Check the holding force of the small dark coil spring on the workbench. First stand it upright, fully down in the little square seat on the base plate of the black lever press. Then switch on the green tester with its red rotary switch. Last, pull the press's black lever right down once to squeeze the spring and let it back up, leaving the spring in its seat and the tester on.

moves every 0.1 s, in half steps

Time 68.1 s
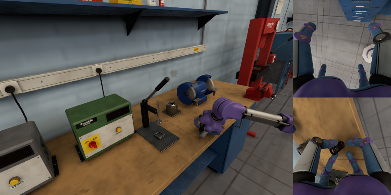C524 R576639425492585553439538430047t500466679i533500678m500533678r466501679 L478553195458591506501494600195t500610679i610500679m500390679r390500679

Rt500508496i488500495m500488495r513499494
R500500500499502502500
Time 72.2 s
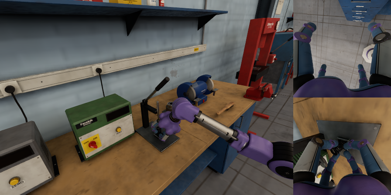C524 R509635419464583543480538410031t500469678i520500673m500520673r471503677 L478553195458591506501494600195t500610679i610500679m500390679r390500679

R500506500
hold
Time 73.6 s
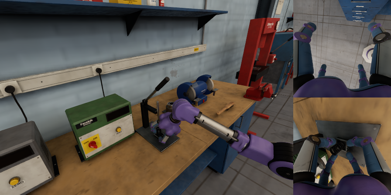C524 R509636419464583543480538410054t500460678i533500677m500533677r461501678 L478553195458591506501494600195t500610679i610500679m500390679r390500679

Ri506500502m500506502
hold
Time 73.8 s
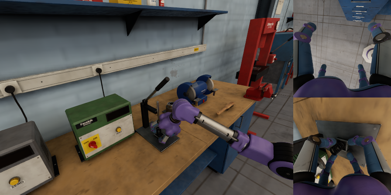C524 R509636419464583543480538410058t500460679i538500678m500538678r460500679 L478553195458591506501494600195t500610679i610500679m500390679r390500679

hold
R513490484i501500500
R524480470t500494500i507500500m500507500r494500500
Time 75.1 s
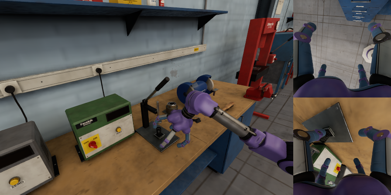C524 R514625399451585522453495412139t500420679i579500679m500579679r421500679 L478553195458591506501494600195t500610679i610500679m500390679r390500679

R443488474471518519500
R443488474472516520500
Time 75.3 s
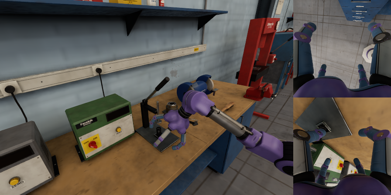C524 R509624397448583518449486415139t500420679i579500679m500579679r421500679 L478553195458591506501494600195t500610679i610500679m500390679r390500679

R443488474472518520500
R443488474472518520500
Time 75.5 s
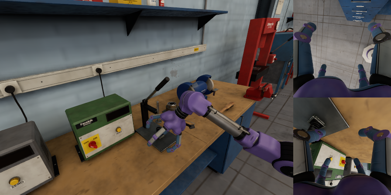C524 R502622393442580511444470423139t500420679i579500679m500579679r421500679 L478553195458591506501494600195t500610679i610500679m500390679r390500679

R443488474472518520500
R444488476472518520500
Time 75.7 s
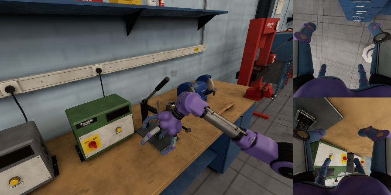C524 R495621390437577507442459430139t500420679i579500679m500579679r421500679 L478553195458591506501494600195t500610679i610500679m500390679r390500679

R443490474471518519500
R443490474472518520500
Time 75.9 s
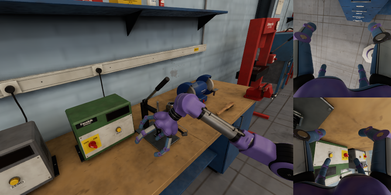C524 R489619387432573504440447439139t500420679i579500679m500579679r421500679 L478553195458591506501494600195t500610679i610500679m500390679r390500679

R444490473472518520500
R445490474472518520500
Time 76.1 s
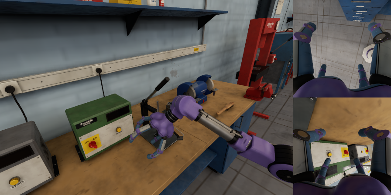C524 R484618385428569502440440447139t500420679i579500679m500579679r421500679 L478553195458591506501494600195t500610679i610500679m500390679r390500679

R443490474472518520500
R443490474472518520500
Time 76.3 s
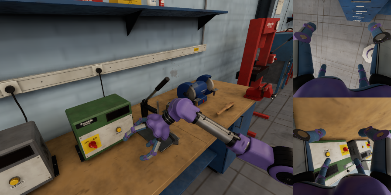C524 R476617382422563499442429460139t500420679i579500679m500579679r421500679 L478553195458591506501494600195t500610679i610500679m500390679r390500679

R444488473472518520500
R444490473472518520500
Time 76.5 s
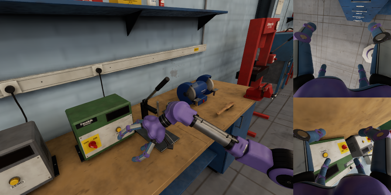C524 R470616379418557498445421472139t500420679i579500679m500579679r421500679 L478553195458591506501494600195t500610679i610500679m500390679r390500679

R444490473472518520500
R444490473474520519500
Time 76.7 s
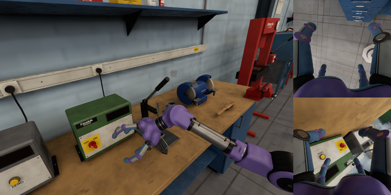C524 R465615376415553498449416481139t500420679i579500679m500579679r421500679 L478553195458591506501494600195t500610679i610500679m500390679r390500679

R444488473474520519500
R442490472472518520500
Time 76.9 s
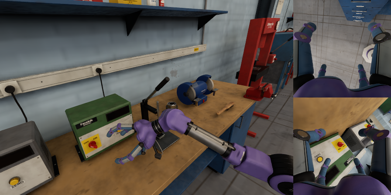C524 R458613373411545500455411497139t500420679i579500679m500579679r421500679 L478553195458591506501494600195t500610679i610500679m500390679r390500679

R442492472472518520500
R444490473472518520500
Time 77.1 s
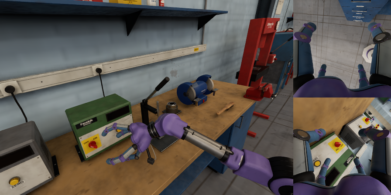C524 R453612371408540501460409506139t500420679i579500679m500579679r421500679 L478553195458591506501494600195t500610679i610500679m500390679r390500679

R442488472472518520500
R441492473474518519500
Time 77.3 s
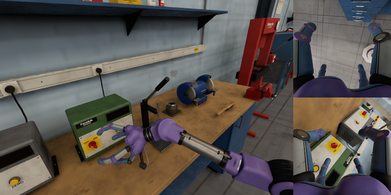C524 R447610368406534503467407518139t500420679i579500679m500579679r421500679 L478553195458591506501494600195t500610679i610500679m500390679r390500679

R434500483477516516500
R430508497482514512500
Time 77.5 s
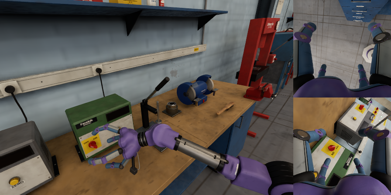C524 R438610365404527507477408531139t500420679i579500679m500579679r421500679 L478553195458591506501494600195t500610679i610500679m500390679r390500679

R433514511491508506500
R440518518
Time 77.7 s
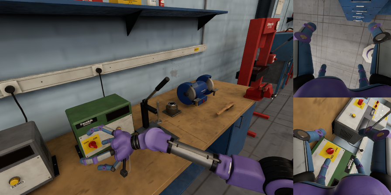C524 R431611366403524509480409536139t500420679i579500679m500579679r421500679 L478553195458591506501494600195t500610679i610500679m500390679r390500679

R455516518
R467514514
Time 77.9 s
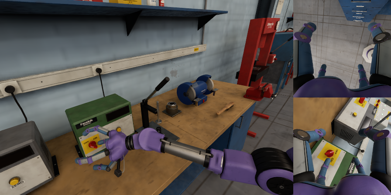C524 R425613368403524509481409536139t500420679i579500679m500579679r421500679 L478553195458591506501494600195t500610679i610500679m500390679r390500679

R482510510
R492504505
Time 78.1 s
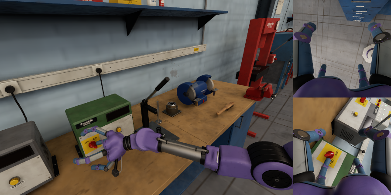C524 R423614369403524509480409535139t500420679i579500679m500579679r421500679 L478553195458591506501494600195t500610679i610500679m500390679r390500679

hold
hold
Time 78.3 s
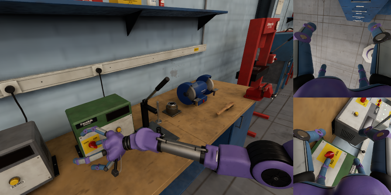C524 R423614369403524509480409535139t500420679i579500679m500579679r421500679 L478553195458591506501494600195t500610679i610500679m500390679r390500679

R496502499
R491506499
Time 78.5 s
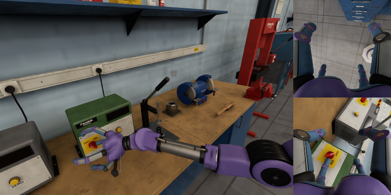C524 R423614369403524509480409535139t500420679i579500679m500579679r421500679 L478553195458591506501494600195t500610679i610500679m500390679r390500679

R494510498499500502500
R497512498
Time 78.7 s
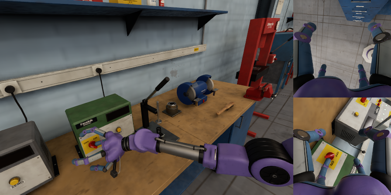C524 R422615369403524509481408535139t500420679i579500679m500579679r421501679 L478553195458591506501494600195t500610679i610500679m500390679r390500679

R498514499
R497516498
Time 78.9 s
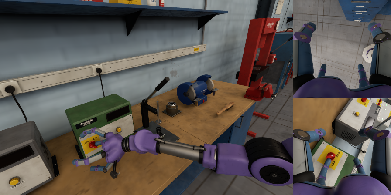C524 R422616369403524510481408535139t500420679i579500679m500579679r420504678 L478553195458591506501494600195t500610679i610500679m500390679r390500679

R496516495r500496501
R495516492
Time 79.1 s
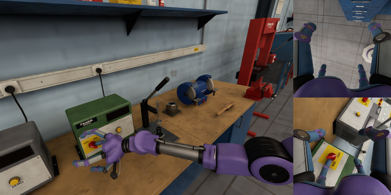C524 R421617369403523510481408535139t500420679i579500679m500579679r420506678 L478553195458591506501494600195t500610679i610500679m500390679r390500679

R492516490
R492518487
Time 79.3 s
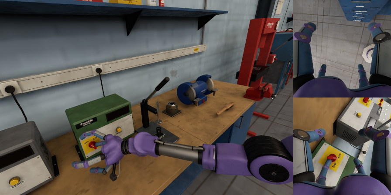C524 R420619368403524511481408534139t500420679i579500679m500579679r419504679 L478553195458591506501494600195t500610679i610500679m500390679r390500679

R490514489r501492501
R490508489r502491500
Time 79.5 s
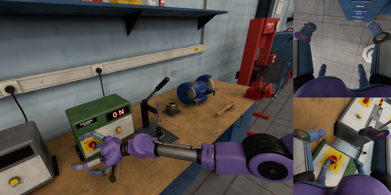C524 R420620368403524510481408535139t500420679i579500679m500579679r418503679 L478553195458591506501494600195t500610679i610500679m500390679r390500679

R489504488r503492500
R487504487r504494500
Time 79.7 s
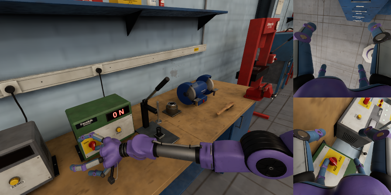C524 R419621367403524510481408535139t500420679i579500679m500579679r417497679 L478553195458591506501494600195t500610679i610500679m500390679r390500679

R489498488r506497500
R490498489r506499500
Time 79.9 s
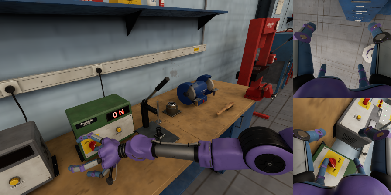C524 R418620366403524510481408535139t500420679i579500679m500579679r417495679 L478553195458591506501494600195t500610679i610500679m500390679r390500679

Rr507500501
Rr507501501
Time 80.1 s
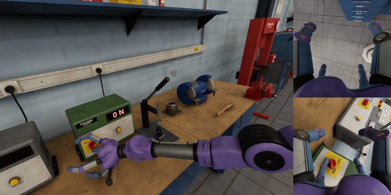C524 R417620365403524509481409536139t500420679i579500679m500579679r419494679 L478553195458591506501494600195t500610679i610500679m500390679r390500679

R500498500
Rr506502500
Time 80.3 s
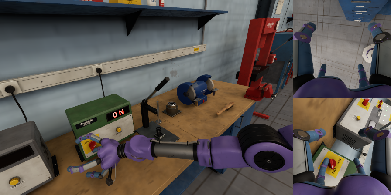C524 R417620365403524509481409536139t500420679i579500679m500579679r420494679 L478553195458591506501494600195t500610679i610500679m500390679r390500679

R499498497r505503500
R504494493500498500500r505504500
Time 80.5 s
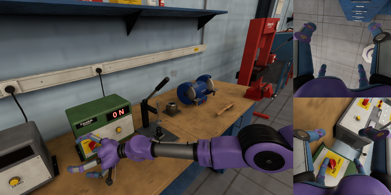C524 R417620365403524509481409536140t500420679i579500679m500579679r419495679 L478553195458591506501494600195t500610679i610500679m500390679r390500679

R514492490r505505500
R523490491r507506500
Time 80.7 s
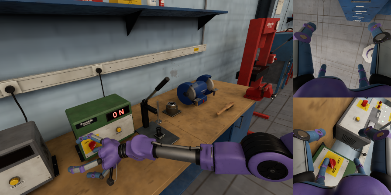C524 R419620364403524508480409536140t500420679i579500679m500579679r419496679 L478553195458591506501494600195t500610679i610500679m500390679r390500679

R524488492r507507500
R528482490t500510500i489500500m500489500r501504500
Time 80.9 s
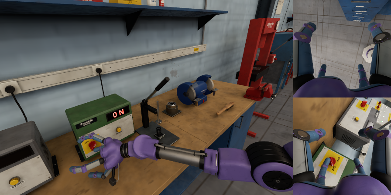C524 R421619363403524508480409536139t500420679i579500679m500579679r422498679 L478553195458591506501494600195t500610679i610500679m500390679r390500679

R537474484t500512500i488500500m500488500r497503500
R546466480i488500500m500488500r497501500
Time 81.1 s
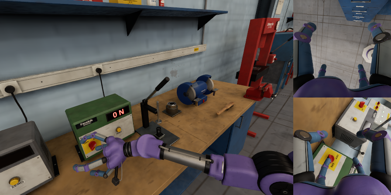C524 R426615361403524509480409536121t500430679i570500679m500570679r420500679 L478553195458591506501494600195t500610679i610500679m500390679r390500679

R559460486498504499500t500510500i488500500m500488500
R569452493496508499500t500511500i488500500m500488500
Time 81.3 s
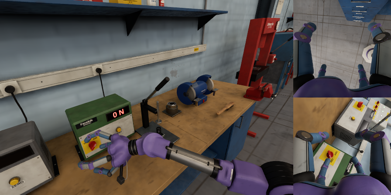C524 R432611360404525510480409537110t500434679i564500679m500565679r419500679 L477553195458591506501494600195t500610679i610500679m500390679r390500679

R578450508492514497500t500511500i488500500m500488500
R583452526486522496500t500512500i488500500m500488500
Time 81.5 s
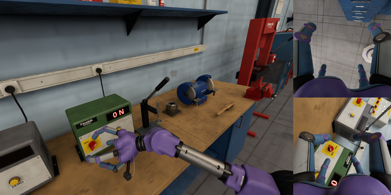C524 R441605362405527515481411541096t500442679i557500679m500557679r419500679 L478553195458591506501494600195t500610679i610500679m500390679r390500679

R586452540483528493500t500512500i488500500m500488500
R587454543483528493500t500503499i496500499m500496499r507500500
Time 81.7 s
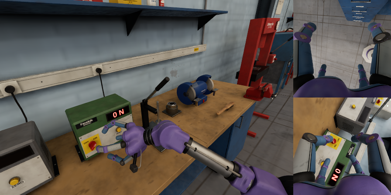C524 R451600366408530523484414549081t500449679i550500679m500550679r419500679 L478553195458591506501494600195t500610679i610500679m500390679r390500679

R587454545481530492500t500504500i497500500m500496500r505500500
R587454545481530492500t500503500i498500500m500498500r512500500
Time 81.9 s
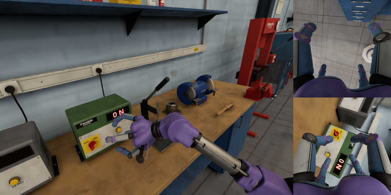C524 R460596371411535531488418556081t500449679i550500678m500550678r423500679 L478553195458591506501494600195t500610679i610500679m500390679r390500679

R586452544481530492500r512500500
R585456546482530491500r512500500
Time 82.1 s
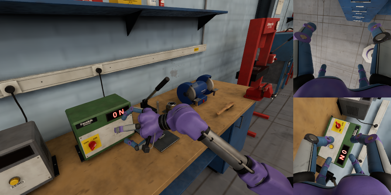C524 R470591376416539538492422563076t500453679i548500679m500548679r431500679 L478553195458591506501494600195t500610679i610500679m500390679r390500679

R585454546482530491500m500499500r512500500
R585452546482530491500i499500500r512500500
